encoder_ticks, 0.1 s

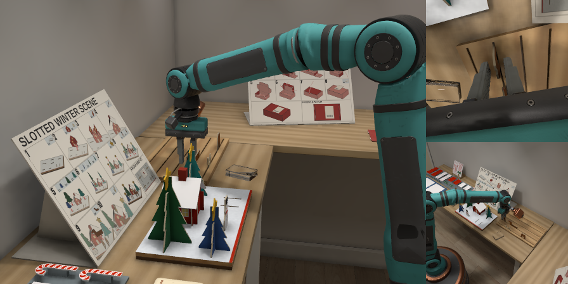R joints 13 7 101 0 71 63, 704 -147 63, 0 0 -100, 97 25 0, 22. Base. Camera 104 933 548, 41 -85 -33, -90 -43 0
2194,2133,3200,2048,2854,2762,22,0,0,2048

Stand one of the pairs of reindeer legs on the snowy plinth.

2194,2134,3208,2048,2845,2763,22,0,0,2048
